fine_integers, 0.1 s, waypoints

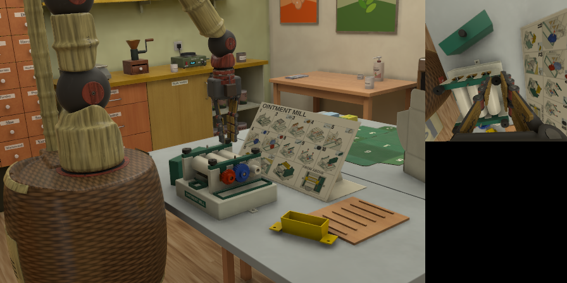R 458 57 872, 0 0 -100, 100 -5 0, 21. Base. Camera -219 -1152 1254, 44 85 -28, 88 -47 -6
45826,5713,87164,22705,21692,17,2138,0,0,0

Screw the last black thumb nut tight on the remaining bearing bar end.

45792,5797,87252,27205,15671,-11,1131,89,5,-1
